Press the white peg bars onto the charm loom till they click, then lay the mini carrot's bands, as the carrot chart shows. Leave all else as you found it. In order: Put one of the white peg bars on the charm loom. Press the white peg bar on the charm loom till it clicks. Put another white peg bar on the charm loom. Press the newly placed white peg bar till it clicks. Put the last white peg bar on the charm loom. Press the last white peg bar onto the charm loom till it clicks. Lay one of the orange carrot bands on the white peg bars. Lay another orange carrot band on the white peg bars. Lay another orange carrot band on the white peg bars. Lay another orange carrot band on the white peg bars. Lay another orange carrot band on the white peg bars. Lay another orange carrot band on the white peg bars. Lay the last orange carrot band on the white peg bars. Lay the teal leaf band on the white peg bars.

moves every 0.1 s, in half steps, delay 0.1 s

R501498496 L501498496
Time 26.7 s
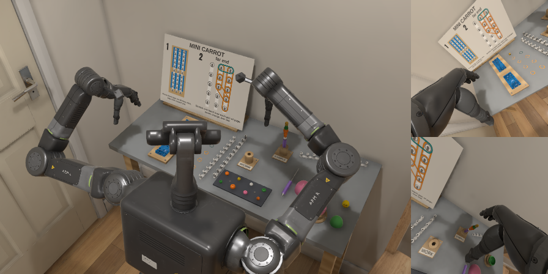C543 R551727514500600500556500583096t515488623i521606624m504606625r487607622l472604602e582706433 L422732530500600500444500417096t515512623i521394624m504394625r487393622l472396602e363736476

Lm500502500
Li498500500m500519499r500511501l500502501
L501496498i496500500m500544485r500542494l502524507
Li495500500m502556462r502564467l506554496
Li496500500m502543456r503553448l507562468
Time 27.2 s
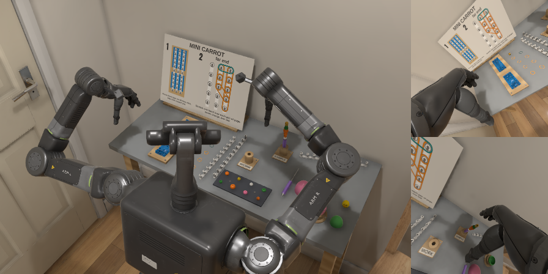C543 R552727514500600500556500583096t515488623i521606624m504606625r487607622l472604602e582706433 L422732530500600500444500417087t515512623i518395624m504426618r487420621l473409608e363736476

Lm502519467r502525453l504539454
Lr501504475l501512464
Lm500501494l501500483
Lm500500496r500500497l501500495
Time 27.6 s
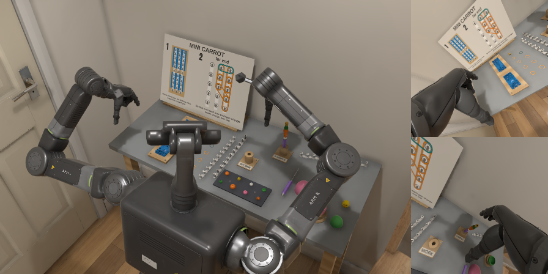C543 R552727514500600500556500583096t515488623i521606624m504606625r487607622l472604602e582706433 L422732530500600500444500417072t515512623i515395624m506456578r490460568l478461564e363736476

Rm500498500 Ll501500496
Ri498500500m500481499r500489501l500498501 Ll500500498
Ri496500500m500456485r500458494l502476507
Ri495500500m502444462r502436467l506446496
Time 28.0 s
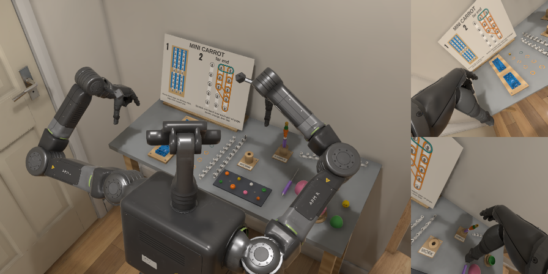C543 R552727514500600500556500583096t515488623i520606624m504595625r487600622l472603603e582706433 L422732530500600500444500417072t515512623i515395624m506456575r490460566l479461560e363736476

Rm502457456r503447447l507438468
Ri498500500m502481467r502476454l504461454
Rr501496475l501488464
Rm500499493l501500483
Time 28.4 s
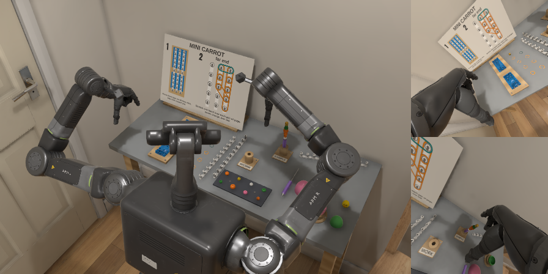C543 R552727514500600500556500583072t515488623i516604624m506544580r490540571l478538570e582706433 L422732530500600500444500417072t515512623i515395624m506456575r490460566l478461560e363736476

Ri499499500m500500496r500500496l501500495 Li500503501
R508498486503500503500t500506501i499494501l501500496 L511502499503500505500t500494501i500511501
R520498466506502508500t500511501i500489501l500500498 L527508499509500511500t500489501i500516499
R538500438511504513500t500512501i500486499 L549516501515500521500t500488501i500514496
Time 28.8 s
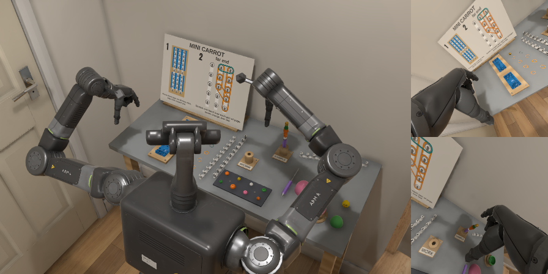C543 R552727513499600501556500583067t515491624i515601625m506544575r490540566l479539560e583706432 L423733531498600501444500417065t515509624i515402625m506456575r490460566l478461560e363735476

R552502417514506516500t500511499i500487493 L565522504519500528500t500489499i500512488
R562502403515506521500t500510494i500487486 L573528506521500531500t500490494i501512484
R566502396516506523500t500512486i501488484e574540383 L575530506522500531500t500488486i501511487
R565502393518506524500t500511484i501489489e568544367 L575530508524502532500t501488484i501510494
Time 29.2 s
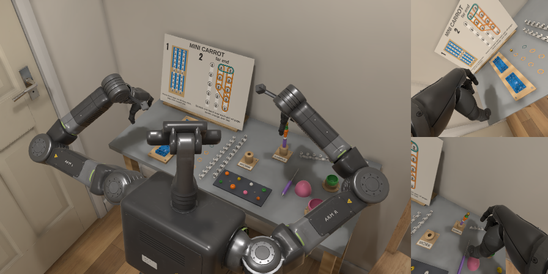C543 R562728497487599511559499581042t515506621i515582615m506544575r490540566l478539560e596712418 L435738533480597513444500417040t515494621i516421611m506456575r490460566l478461560e366729482

R565504393519506522500t501510488i502490496e553542361 L576532509524502534500t501490488i501510499
R565504393517506521500t501511494i501490500 L575532506522500533500t501488494i501512500
R567504394516506523500t501511498i501488500 L575532506522500531500t501490498i501505500
R567504394516504523500t501510499i501488500 L567528506520500526500t501489499i501505500
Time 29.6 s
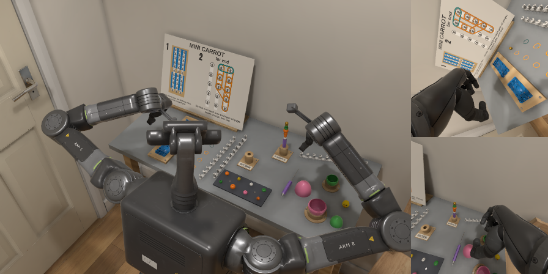C543 R575729477474593524563498578022t516520607i517569608m506544575r490540566l478539560e608721390 L449744535458587528444500417020t517480607i517434608m506456575r490460566l478461560e376716495

R565504392518504524500t501508499i501494499 L555524505516500523500
R565504392518506524500i501494500 L534514503512500516500t500495500i500503500
R563504391518506524500t500506500 L515504500t499503499i500503499m500500499
R562504397517506521500t500507500i500497500 Lt500497497i501508496m500500497r500499498l500500498
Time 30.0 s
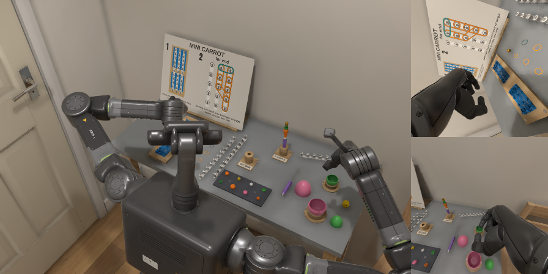C543 R587730457460584537566499575007t518530606i518560608m506544575r490540566l478539560e607727356 L459748537447576536444500417009t517470607i518437608m506456575r490460566l478461560e391708505

R558504402517506521500t500499499i500496498m500500499 Lt500498500i500501500m501500500r500499500l501500500
R553504415516506519500t501504497i502492496m500500497r500500498l501500498e426470386 Lt501497501m500500501
R544502431512504516500t500502500i500501500m500499500r500500501l501500500 Lt501500501i500499501e499494498
R526500457508502508500t500502501i499502501m500500501r500500501 Lt500500501i499498500
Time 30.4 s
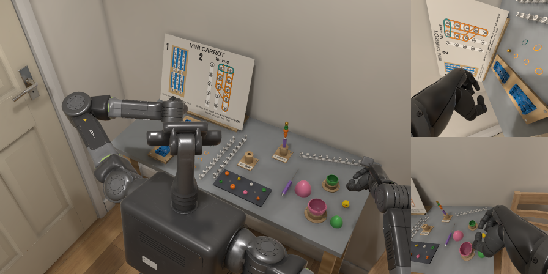C543 R598730439451573548569499572000t518534605i520554606m506544573r490540565l479539559e593722326 L458748537447576536444500417006t517469606i518439608m506456574r490459566l479461559e392708505

R511498482l500500501 Li500499500
R501500496t500502498i500496498m500500499r500500499l500500499
Rt500501500i500501500m500500501r500501500l499500500
Rm500500501r500501500l500500501 Lt500500499
Rm500500501r500500501l500500501
